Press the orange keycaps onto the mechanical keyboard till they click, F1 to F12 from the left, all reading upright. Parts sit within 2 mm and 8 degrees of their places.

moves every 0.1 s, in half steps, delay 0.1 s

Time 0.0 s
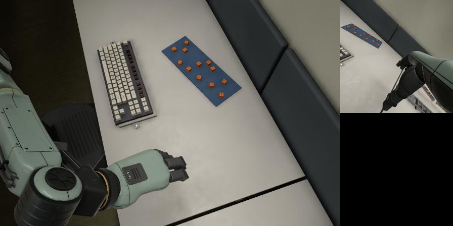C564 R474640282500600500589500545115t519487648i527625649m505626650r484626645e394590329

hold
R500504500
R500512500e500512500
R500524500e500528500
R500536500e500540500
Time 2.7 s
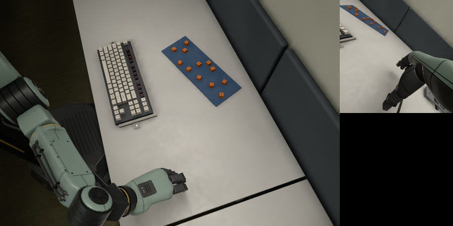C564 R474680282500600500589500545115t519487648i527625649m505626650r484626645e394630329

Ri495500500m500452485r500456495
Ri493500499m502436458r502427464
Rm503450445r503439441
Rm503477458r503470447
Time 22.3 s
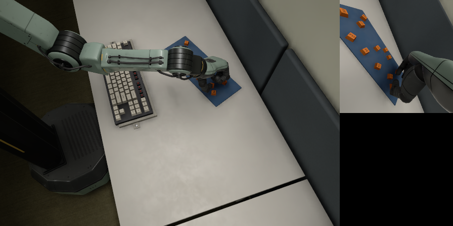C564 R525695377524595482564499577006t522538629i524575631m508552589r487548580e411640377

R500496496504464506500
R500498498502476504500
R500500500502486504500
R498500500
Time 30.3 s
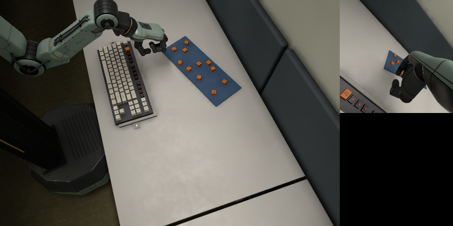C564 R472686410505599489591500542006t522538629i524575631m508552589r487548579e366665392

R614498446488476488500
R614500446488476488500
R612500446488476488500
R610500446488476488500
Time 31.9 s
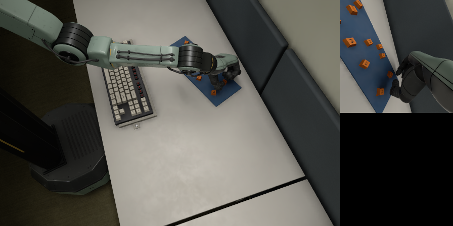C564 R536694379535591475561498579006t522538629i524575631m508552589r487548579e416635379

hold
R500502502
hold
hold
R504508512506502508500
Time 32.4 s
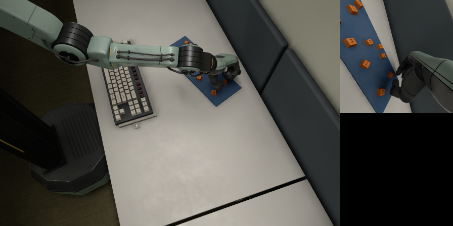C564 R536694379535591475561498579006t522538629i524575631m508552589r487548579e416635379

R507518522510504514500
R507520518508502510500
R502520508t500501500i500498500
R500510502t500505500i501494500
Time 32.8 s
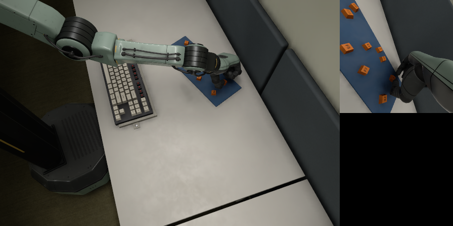C564 R537698383528594480563498578006t522538629i524575631m508552589r487548579e421629379

R500502500500500500500
Ri501494500
Rt500499500i500499500
Rt500500498i500497498m500500499
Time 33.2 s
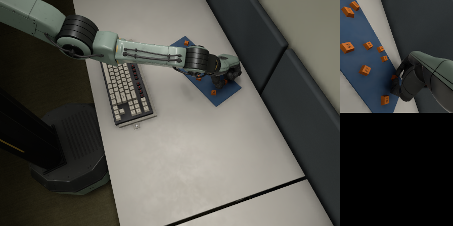C564 R537699383528594480562498578000t522542629i525570632m508552589r487548579e422628379

Rt500503497i500496497m500500496r500500497
Rt500503498r500500496
Rt501505498i501496498m500500496
Rm500500496r500500497
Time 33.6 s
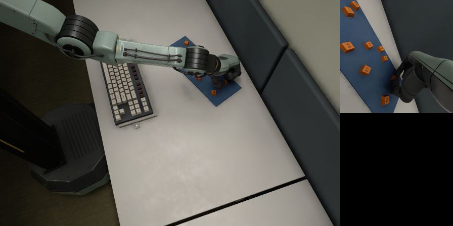C564 R537699383528594480562498578001t522540628i524569631m508552586r487548577e422628379

Rm500500496r500500497
Rt500504499m500500496r500500497
Rm500500496r500501497
hold
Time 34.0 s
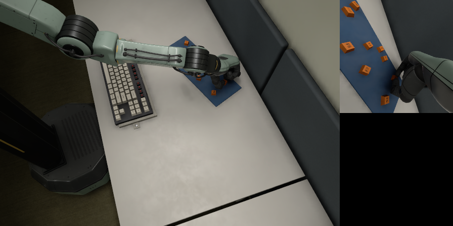C564 R537699383528594480562498578001t522541628i525569631m508553581r487548573e422628379

hold
R498474500m500501499r500501498
R496450500
R482446507500504500500
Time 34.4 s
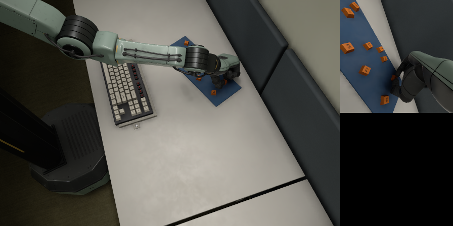C564 R537697383528594480562498578001t522541629i525569631m508553578r487550571e421629379

R466458513500508500500
R453472520500510500500
R443482522500510502500
R435488524500512502500
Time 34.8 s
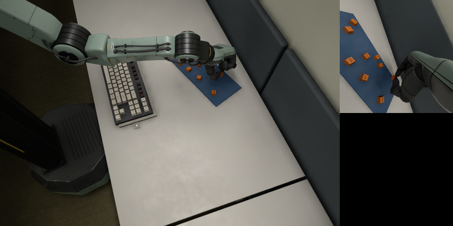C564 R530687385528594479566498575001t522541629i525569631m508553578r487550570e413639381

R427492529500514502500
R417498533500516502500
R407500535500518500500
R397500542500522500500
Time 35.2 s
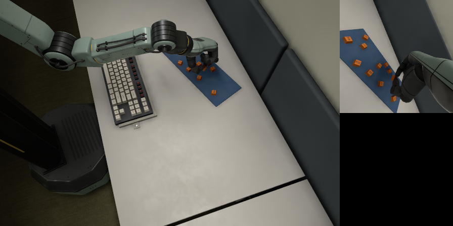C564 R514685391525594476574498568001t522541629i525569631m508553578r487550569e397651386

R387502544498524502500
R382502546498524502500
R380502546500524502500
R378502546500524502500
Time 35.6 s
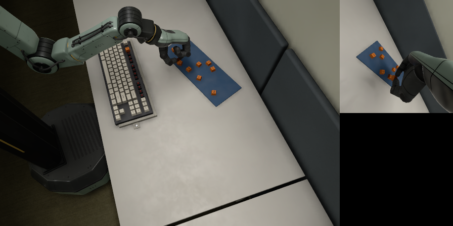C564 R490685400521594472584497554001t522541629i525569631m508553578r487550569e375662392

R378504546500524502500
R380508546500524504500
R384510546500522504500
R399512540498520502500
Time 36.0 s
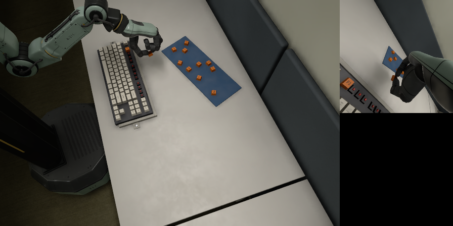C564 R463686410515594470592497538001t522541629i525569631m508553578r487550569e352667392

R419516531498516502500
R445520522500512502500
R466522513
R484514507500502502500
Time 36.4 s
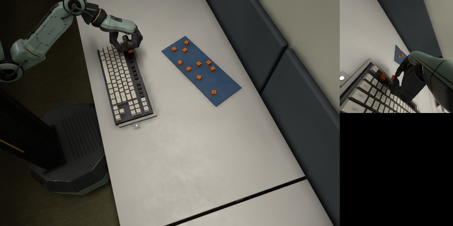C564 R444689417512594467596497526001t522541629i525569631m508553578r487550569e339667388

hold
hold
R502502500
R502508500
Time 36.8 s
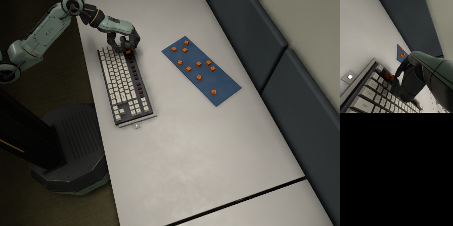C564 R442691418511594467597498525001t522541629i525569631m508553578r487550569e338667387

R502514502i500497499
R502514502t500501500i500499500
R500510500t500499500i500501500
R500506500
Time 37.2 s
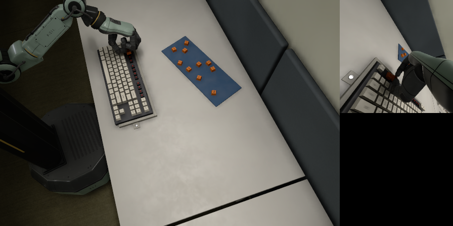C564 R443693418510594467597498525001t522541629i524569631m508553578r487550569e337667387

Rt500498500i500502500
hold
Rt500497500i499505500m500499503r500499503
Rt500499500m500499507r500499506
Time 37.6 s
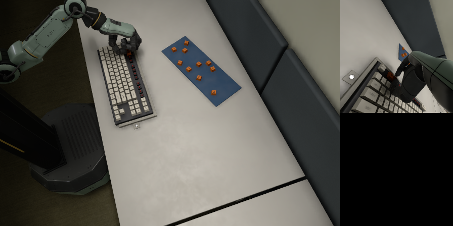C564 R443694418510594467597498525004t522539629i524570631m508553578r487550569e337667387

Rm500499508r500499507
R500500500502500500500m500500507r500499506
R500492500510502504500m500500505r500499504
R502486498520502507500
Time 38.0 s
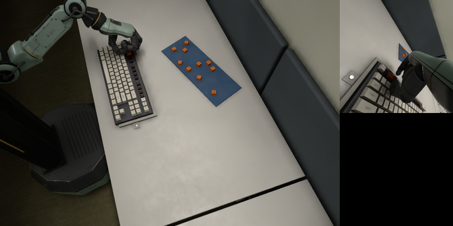C564 R443694418510594468597498525006t522538629i524575631m508552586r487549577e337667387

R508492498534504511500
R516500497549506514500r500500501
R514506498540504511500
R506512500
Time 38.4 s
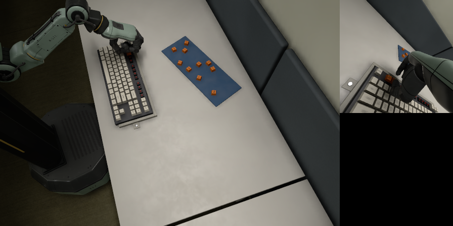C564 R444693419502600492598500522006t522538629i524575631m508552589r487548579e339667389

R500520502
R498526500500500500500
R500528500t501500501
R502524500
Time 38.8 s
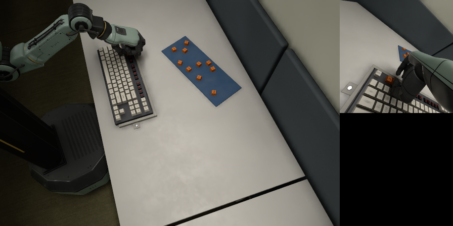C564 R445695419500600500598500522005t521539627i524575631m508552589r487548580e338667389

hold
Rt501499505
hold
R502510500t502499506
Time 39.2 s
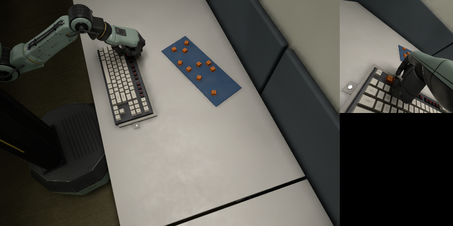C564 R445695419500600501598500522005t521539625i524575631m508552589r487548580e338667389

R502492500
R504480502t502498505
R506472500500504500500
R520470495500512500500t499500499
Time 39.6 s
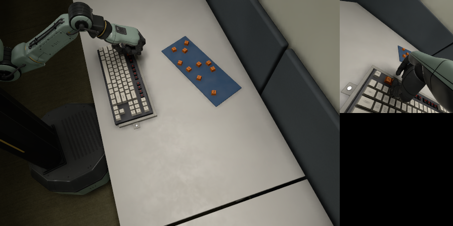C564 R445693419500600500598500522006t523538631i524575631m508552589r487548580e339667389

R544474490500522498500t499501497
R574482485498534500500
R601488478498548500500
R619492476500558500500
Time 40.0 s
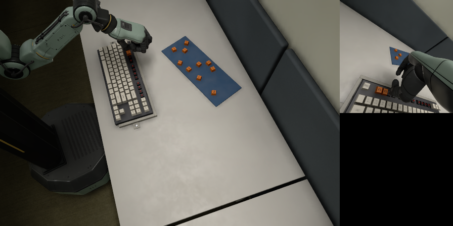C564 R455687417500600500600500505006t523538629i524575631m508552589r487548580e350667392

R627496474500562500500
R619500474498558498500
R607504478498552498500
R597506481498548498500
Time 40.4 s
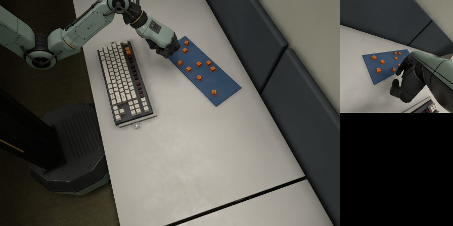C564 R481687412499600501592501462006t523538629i524575631m508552589r487548580e375662398

R587510481498544498500
R577518483498540498500
R568522486498534498500
R550528490498524498500
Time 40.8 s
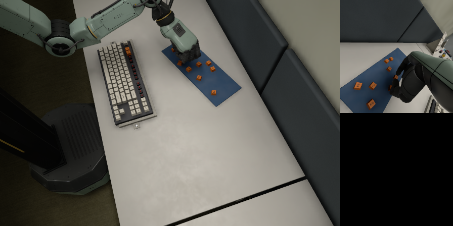C564 R501689407499600501574502433006t523538629i524575631m508552589r487548580e395652403

R532530495498516498500
R514520498
R502506500
hold
